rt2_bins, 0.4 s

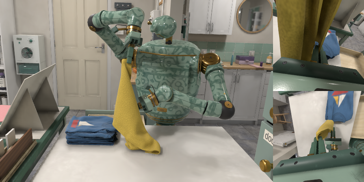R 482 -101 1194, 36 0 -93, -79 -53 -31, 3. L 455 -111 945, 42 -81 -42, -89 -46 0, 3. Base. Camera 1472 258 1346, -92 -29 -26, -31 95 3

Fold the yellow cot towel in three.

0 129 132 135 128 128 128 255 130 153 142 140 127 125 255 128 128 128
